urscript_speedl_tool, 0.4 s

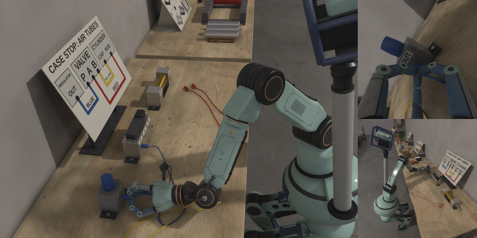R -205 816 661, -97 21 15, 21 98 -1, 8, tips 0 -11 132, 11 7 134, -10 6 134. Base. Camera 856, -4 61 79, 100 6 0

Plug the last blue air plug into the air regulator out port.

speedl(in_tool([-0.002, -0.002, 0.017, 0.00, 0.00, 0.00]), a=5)
rq_move(255)
set_thumb([0.000, -0.002, 0.003])
set_index([0.002, 0.003, 0.003])
set_middle([-0.003, 0.003, 0.004])
set_base([0.000, 0.000, 0.000])
